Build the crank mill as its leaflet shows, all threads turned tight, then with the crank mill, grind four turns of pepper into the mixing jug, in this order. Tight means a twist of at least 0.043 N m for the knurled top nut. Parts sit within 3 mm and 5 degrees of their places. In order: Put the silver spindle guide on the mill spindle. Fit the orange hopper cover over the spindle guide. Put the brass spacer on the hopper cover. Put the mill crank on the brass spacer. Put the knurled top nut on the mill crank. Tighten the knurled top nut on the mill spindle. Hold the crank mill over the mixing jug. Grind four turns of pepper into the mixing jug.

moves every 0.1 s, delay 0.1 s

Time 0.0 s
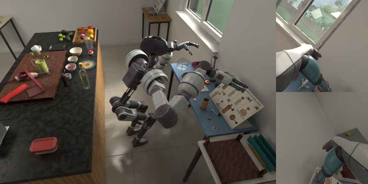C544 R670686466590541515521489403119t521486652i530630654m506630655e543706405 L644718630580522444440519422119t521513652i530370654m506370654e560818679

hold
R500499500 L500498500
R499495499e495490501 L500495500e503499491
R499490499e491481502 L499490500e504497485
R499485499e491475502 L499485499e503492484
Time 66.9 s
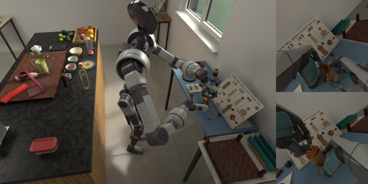C544 R653783501550547573582500443028t522523653i522589654m509556579e531741391 L655764504500600500403500524006t524463633i527426635m509446585e596747615

L500508500
L500508500e498500503
L500507500
L500504500
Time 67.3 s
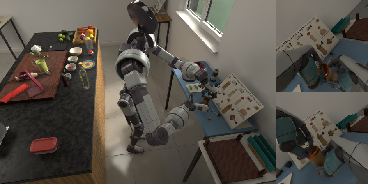C544 R653783501550547573582500443028t522523653i522589654m509556579e531741391 L655767504500600500403500524006t524463633i527426635m509446585e595747615

hold
hold
L500500500
hold
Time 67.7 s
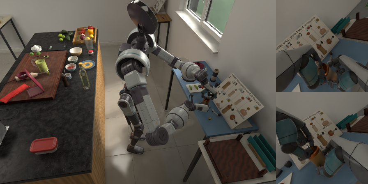C544 R653783501550547573582500443028t522524653i522589654m509556579e531741391 L655768504500600500403500524006t524463633i527426635m509446585e594747615

Rt502520496i502482496
Rt502516498i502486498
Rt501500502i500504502m500499504
Rt500479502i499525502m500498509
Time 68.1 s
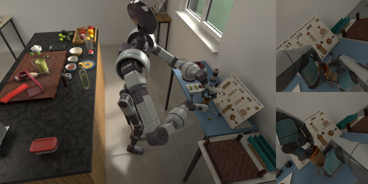C544 R653783501550547573582500443029t521523653i522589655m509556579e531741391 L655768504500600500403500524006t524463633i527426635m509446585e594747615

Rt500471500i499533499m500500509
Rt500469497i500533496m500500508
Rt500480496i501517496m499500506
Ri501508498
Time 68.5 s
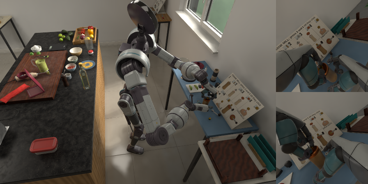C544 R653783501550547573582500443076t522494654i521625654m509555590e531741391 L655768504500600500403500524006t524463633i527426635m509446585e594747615

Rt500495499
Rm500500501
hold
Rt500507502i500498501 Lt500498500
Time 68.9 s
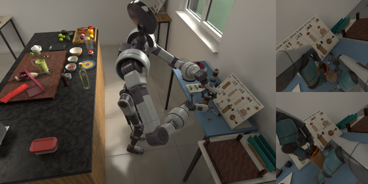C544 R653783501550547573582500443086t522486652i522630653m508554593e531741391 L655768504500600500403500524006t524463633i527426635m509446585e594747615

R499499499t500510502i500495502 Lt500499500i500501500
R498498498t500511501i500492502 Lt500501500i500499500
R496496493t499510500i499490501 L500499500
R493493489t499510500i499491500e494489489 L500497500t500501500i500499500
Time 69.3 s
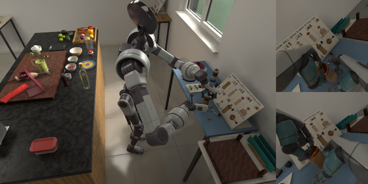C544 R653782500550547573582500443070t522497654i522621656m508554593e531741391 L655768504500600500403500524008t524464633i527425636m509446585e594747615

R489490484499499500500t500510500i500493499 L500492500t500501500i500499500
R487488481498498500500t500510500i500493499 L500487500t500503500i499496500m500500501
R488489481495495500500t500509497i500491500 L500481501499500500500t500506500i499491499m500500504
R492490484493493500500t501510491i500490496 L499476503497499500500t500508500i498489499m500500506
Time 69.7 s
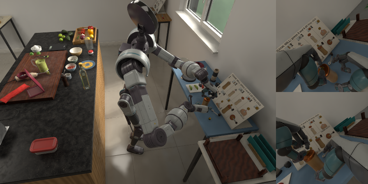C544 R648778493549548572583499444053t521509653i522610655m508554593e527735385 L655764504500600500403500524011t524466633i526422636m509446585e595746615

R498495488490490501500t502510486i501489491 L500476507493498500500t500510501i498488500m500500506
R503499493487488501500t503509482i502490485 L500480511490497500500t499510506i498489503
R507500495486487501500t502507488i503491485e520467490 L500488515486495500500t498511512i498492507m500500502
R508500495485486501500t500507494i502492490e523464491 L498495517483494500500t497510516i497490514e477512530
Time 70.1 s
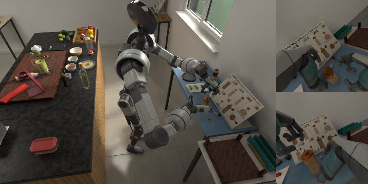C544 R647777489539560570590491458032t524522637i523595642m508554593e527724379 L655754507501599489402503520031t523478637i524408637m509446592e594746618

R509500493485486501500t500505498i499501503e524463493 L497501519482494500500t499509513i498493515m500500501
R510499494485486501500t500509498i499498504m500500497 L496502519482494500500t500507507i499495510
R512499494485486501500t500499500i500499498m501500500 L495506518481494500500t501503503i500495505
R513500495486486501500t500499500i501499494m500500501 L496509517481494500500t502500501
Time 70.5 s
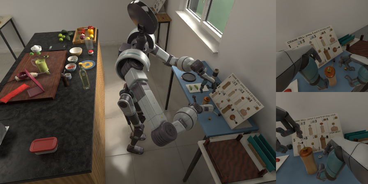C544 R650778487525574562597485479022t524530633i524592641m508555592e537710376 L653754513503593464401507510047t522489652i522398653m509446593e583751631

R514500495486487501500t500498500i501500495 L496512517481494500500t501500501i500497501
R514500496485487501500i500499498 L495513516481494500500t500501500
R515500497485486501500t500501500i500496499m500500499e540450513 L494516514481493500500t498501500
R516500499485486502500t501506499i501492498m500500496e542447518 L495517513481493500500
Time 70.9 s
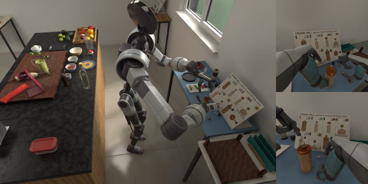C544 R656779484514586549598483502023t524529633i525590635m508554593e549695378 L652758519507580441400508500049t523490653i522394655m509446593e565759642

R517501501485487502500t500500501i500499501m501500500e544448524 L495520511481494500500
R518501504484487501500i500501501m500500501 L495521510481494500500
R518503507484487501500 L495524508480493500500
R519501510485487501500 L496522505480493499500
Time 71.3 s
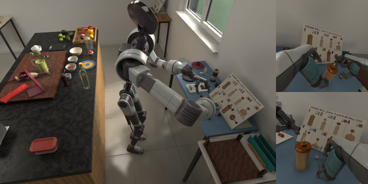C544 R662780485506595531596486524021t524530634i525587635m509554593e566675387 L650765523513562422401507489049t521490653i522394655m509446593e546766646

R519502514485486501500 L496524502481493499500
R519503517485487501500 L497525501482493500500
R517504518486488501500 L498523499483494500500
R515503517488490501500 L498519498486495500500
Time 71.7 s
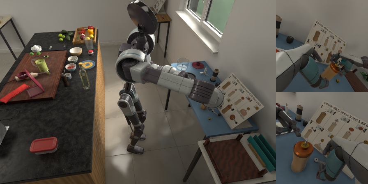C544 R670782490501599512590494544022t524529634i525588635m508555593e584656407 L649774523521539410402503478049t521490653i522394655m509446593e527775641

R511502513491493501500 L499514497490496500500
R507501509494496500500 L499509497493498500500
R502501505497498500500 L499505498
L500502499499499500500
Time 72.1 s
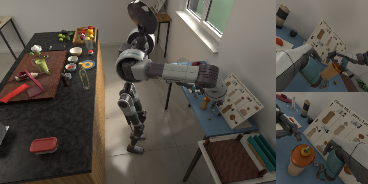C544 R674783495500600500585500553022t524529634i525588635m508555593e594646427 L648779523525526407403500474049t521490653i522394655m509446593e518780634

R500500500
hold
hold
hold
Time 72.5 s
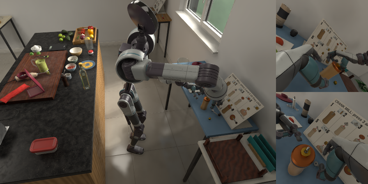C544 R674783495500600500585500553022t524529634i525588635m508555593e595645428 L648779522526526407404500474049t521490653i522394655m509446593e517780633

Lt500501500i500498500m500500501
Lt500506501i503492501m499499514
Lt500514501i506486501m498488538
Lt500519499i509481499m499453555
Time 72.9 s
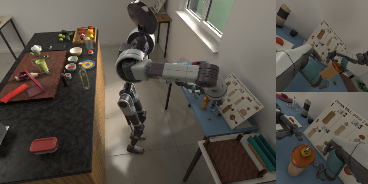C544 R674783495500600500585500553022t524529634i525588635m508555593e595645428 L648779522526526407404500473056t521494654i523389655m508446602e517780633

Lt500517498i507488499m501428545
Lt500511498i506492499m502447523
Li504496499m502470503
Lm501487499
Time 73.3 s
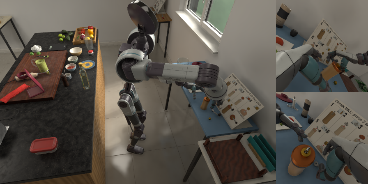C544 R674783495500600500585500553022t524529634i525588635m508555593e595645428 L648779522526526407404500474117t521513652i532372654m508380655e517780633

hold
Li500499500
Lt500494501i500505501m500502500
R500505500 L502502496t500491501i500509501m500507500
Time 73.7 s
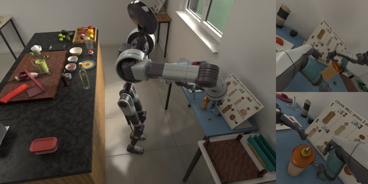C544 R674783495500600500585500553022t524529634i525588635m508555593e595645428 L648779522526526407404500473119t521514652i534370654m509370654e517780633

R499511500 L505504491t500488501i500511501m500510500
R499520500 L508507484t500489500i500510500m500511500
R500525500e499532487 L510508477t500489500i500510500m500511500
R499528499e497538485 L509510472t500489500i500510500m500511500
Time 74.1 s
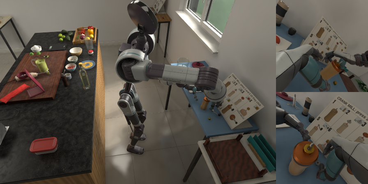C544 R674788495500600500585500553022t524529634i525588635m508555593e595650427 L651781518526526407404500474096t522499653i534384655m509382654e519782629

R499526499e496537485 L508508472i500510500m500511500
R500518500e496528489 L506505478t500493500i500504500m500511500
R499515500e497522491 L503505485t500495500i500504500m500505500
R500507501e497515492 L502501493t500501500i500499500m500500501
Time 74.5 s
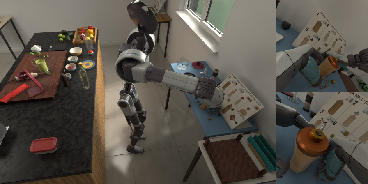C544 R673798495500600500585500553022t524529634i525588635m508555593e595664423 L654784507525526407404500474074t521489653i534394655m509396654e522785618

R499504501e497511494 L500501498t500497500i500503500m500501500
R499504500e498507496 Lt500499500i500501500
Re499504499 Lt500499500i500499500m500501500
Lt500496500i500501500m500502500
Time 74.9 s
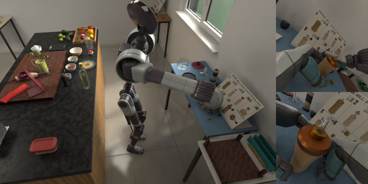C544 R674799495500600500585499553021t524529634i525587634m508555593e594668420 L654784506526526407404500474070t522487653i534396655m509397654e522786616

Ri499501502 Lt500499500i500501500m500501500
Rt500502500 Lt500499500i500501500
Rt500505500i500497502 L501500500t500499500m500501500
Ri500496501 Lt500496500i500504500m500504500
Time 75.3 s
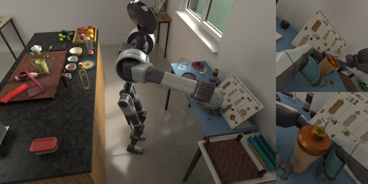C544 R674799495501600500585499553020t524530634i525586634m508555593e593668420 L654784506526526407404500473068t522486653i534396655m509398655e522785616

Rt500504500 Lm500505500
Ri500496501 Lt500496500i500505500m500505500
Ri500496501 Lt500496500i500505500m500505500
Rt500502500i500496501 Li500505500m500505500
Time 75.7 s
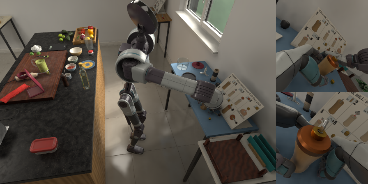C544 R674799495501600500585499553013t524534634i526582634m508555593e593668420 L654784506526526407404500473059t522482653i534401655m509403655e522785616

Rt500502500i500496501 Lt500497500i500505500m500505500
Rt500503500i500496501 Lt500497500i500505500m500505500
Rt500503500i500496501 Lt500496500i500506500m500505500
Rt500503500i500496501 Lt500501500i500506500m500501500
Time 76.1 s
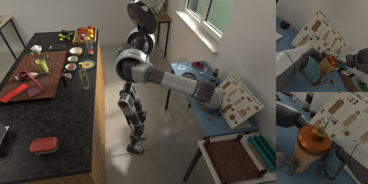C544 R674799495500600500585499553008t524537633i526577634m508555593e593668420 L654784506526526407404500473050t522479653i534407655m509409655e522785616

Rt500500499i500499500 Li500506500
Rt501504498i501497499m500500497 Lt500497499i500502499m500503499
Rt501508496i501493497m500499496 Lt500488499i499504499m500506499
Rt501509496i501492497 Lt501481497i499506498m500508497
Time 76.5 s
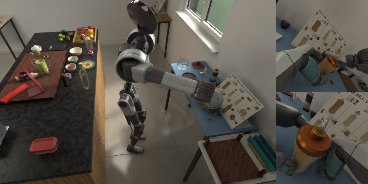C544 R674799495500600500585500553007t524538633i527575634m508555591e594668420 L654784506526526407404500473048t522479653i534411655m509410654e522785616

Rt501510497i501491497m500500496 Lt501481497i499508499m500508498
Rt501509497m500500496 Lt501481497i499509499m500509498
R499502500m500500496e500501499 Lm500509498
R499500500m500500496e499502497
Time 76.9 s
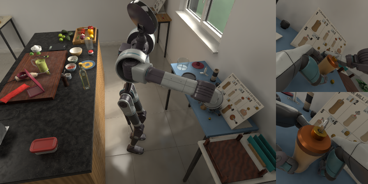C544 R674799495500600500585499553005t524539632i527575634m508554586e594668420 L654784506526526407404500473046t521477653i533411655m509410655e522786616

R499497500m500500496e498500496
R499492499e497497496
R500484499i502491496m500500497e495492493
R500477497e493489490
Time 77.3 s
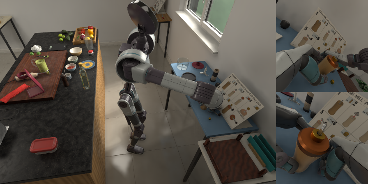C544 R673797495500600500585500553005t524539633i527575635m508554582e593668418 L655784506526526407404500473046t521477653i533411655m509410655e522786616

R498469494500501501500m500501498e488487484
R497461493500502501500e483488477
R495455491500505500500e477496468
R491453492500509500500e475499467
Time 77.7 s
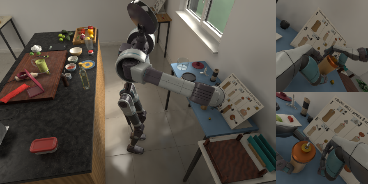C544 R673782493500600500586500551005t524539633i527575635m508555579e588663411 L655784506526526407404500474045t521477653i533411655m509410655e523785616

R486451496500513500500
R481452503500516500500
R475464510500516501500
R473475513500514500500e494491495
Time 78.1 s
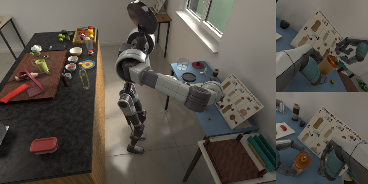C544 R666762491501600500595499533006t524539633i527575635m508555579e578661399 L654784506526526407404500474045t521477653i533411655m509410655e523786616

R476486513499510500500
R481495511499507501500
R489503507500504501500
R495505504
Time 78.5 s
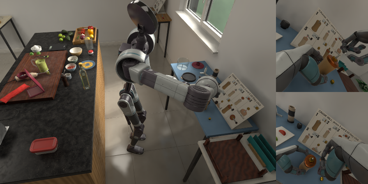C544 R657757496500600500598500519006t524539633i527575635m508555579e576659398 L654784506526526407404500473045t521477653i533411655m509410655e522786616

hold
R500501500 Lt503482497m499510497
hold
hold
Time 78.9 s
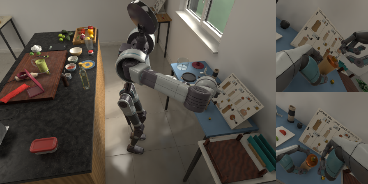C544 R656758497500600500598500519006t524539633i527575635m508555579e577660398 L654784506526526407404500473045t521477653i533411655m509410655e522786616

R500501504500499500500
R499501508
R498502513500498500500
R498503515500497500500
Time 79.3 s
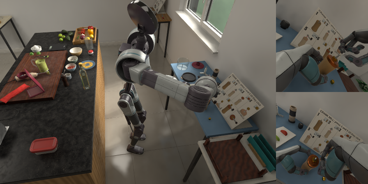C544 R656758499500600500598500520006t524539633i527575635m508555579e578660399 L654784506526526407404500473045t522477653i533411655m509411655e522786616

R498504513
R499504508
R499505504e504500504
R499506502
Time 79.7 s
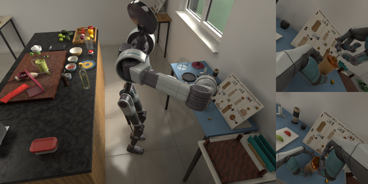C544 R655760503500600500598500522006t524539633i527575635m508555579e580662401 L654784506526526407404500473045t522477653i533411655m509411655e522786616

R499507501
R500507500
R500506500
R500504500
